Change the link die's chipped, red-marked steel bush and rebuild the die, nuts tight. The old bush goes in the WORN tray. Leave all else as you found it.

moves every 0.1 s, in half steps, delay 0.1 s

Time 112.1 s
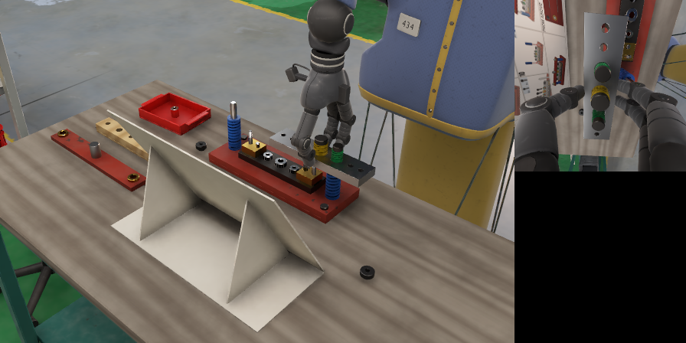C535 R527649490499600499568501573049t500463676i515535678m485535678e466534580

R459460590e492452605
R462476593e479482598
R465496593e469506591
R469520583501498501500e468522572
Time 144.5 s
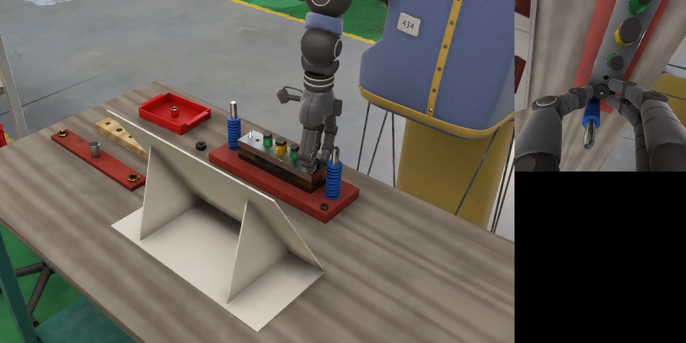C535 R529672507500600500543500590021t500479677i515522678m485522678e460544579

Rt500499500i500495500m500495500
Rt500506498i500495498m500496499
Rt500520492i500487494m500488495
R501498499t500531485i500478490m500480490
Rt500531484i500477490m500479490
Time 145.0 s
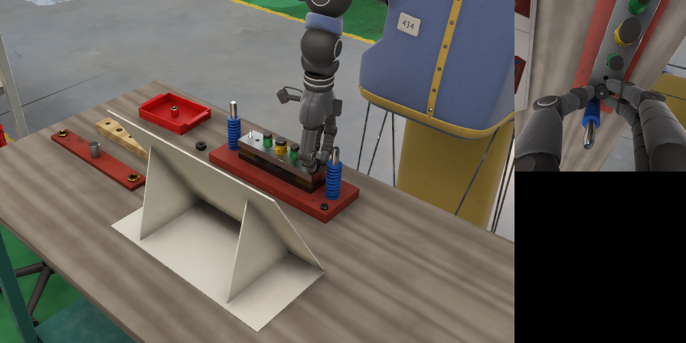C535 R529672507500600500543500590016t500481676i515519677m485518677e460544579

Rt500530485m500478490
Rt500529486
Rt500529485
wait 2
R504496501
hold
R504496501500510500500
R504496501500528500500e497502503
R503496503499546501500
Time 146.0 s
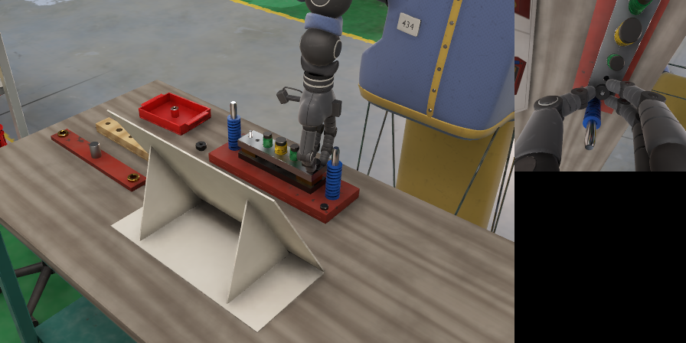C535 R529672507500600500546500589015t500481675i515519677m485518677e460544579

R503496503499558501500
R503496503500564500500e493512504
R503496503500564500500m500481492
R503496503500550500500
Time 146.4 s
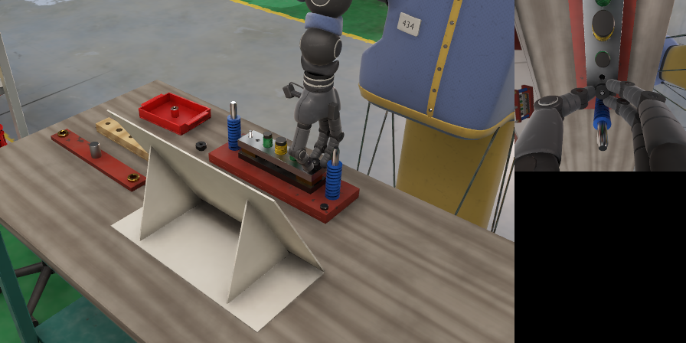C535 R529672507500600500576500565014t500481675i515519677m485517676e460545579

R503496503500526500500
hold
hold
Rt500522490i500483493m500485494
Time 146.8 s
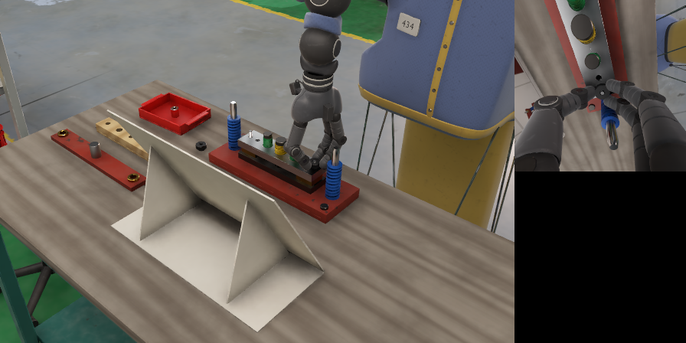C535 R529672507500600500588500547014t500481675i515519677m485517677e459546580

R506498503t500508497i500494498m500495498
Rt500499500i500501500m500501500
Rt500498500i500502500m500502500
Rt500498499i500504500m500504500
Rt500498499i500505500m500504500
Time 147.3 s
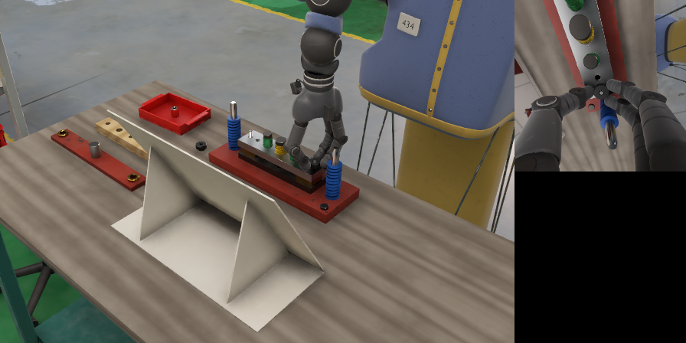C535 R529672508500600500588500547020t500477676i515520677m485519677e459546580

Rt500488500i500514500m500514501
Rt500484500m500514501
Rt500487501i500510501m500512501
Rt500495501
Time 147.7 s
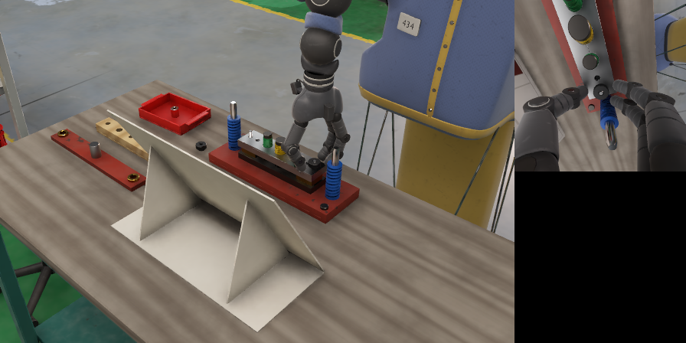C535 R529672508500600500589500546045t500465676i515532677m485531678e459546580

hold
Rt500501500i500501500
R503494500
R503480500
R500464500
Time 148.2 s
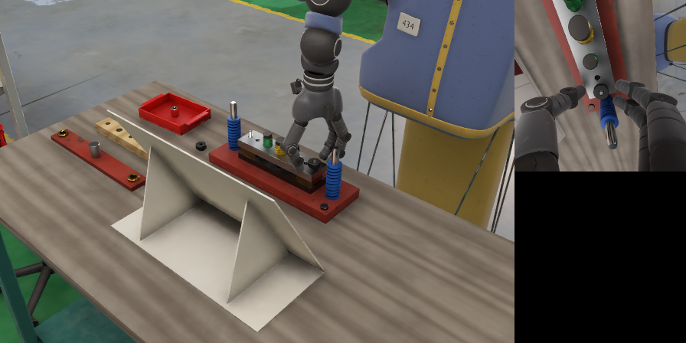C535 R529671508500600500589500546050t500463677i515535678m485535678e459545580

R486452503501498501500e501474531
R468448508501494501500e497468550
R441454516500492500500
R416466522500490500500
